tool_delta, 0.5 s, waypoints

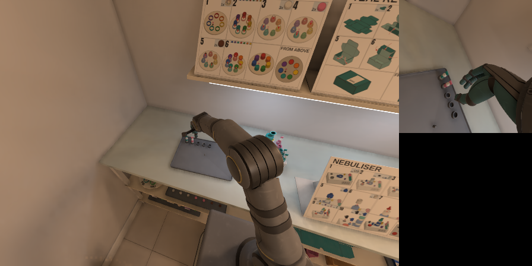R -23 590 513, 2 100 0, -24 0 97, 23, tips 12 22 105, 20 57 106, 5 57 105. Base. Head 17 49. Camera 734, 0 75 66, 100 0 0

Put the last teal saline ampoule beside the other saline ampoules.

R540566553500503463501t500499500i500501500m500501500 B500500500
